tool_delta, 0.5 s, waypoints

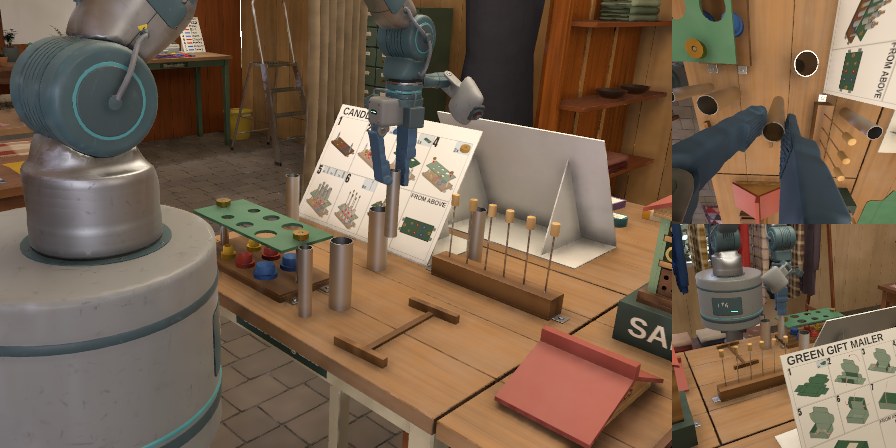R 123 311 1148, 1 100 -1, 88 0 48, 23. Base. Camera 522, 1 33 94, 100 -3 0

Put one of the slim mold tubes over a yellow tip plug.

R656387466501501500478 B500500500
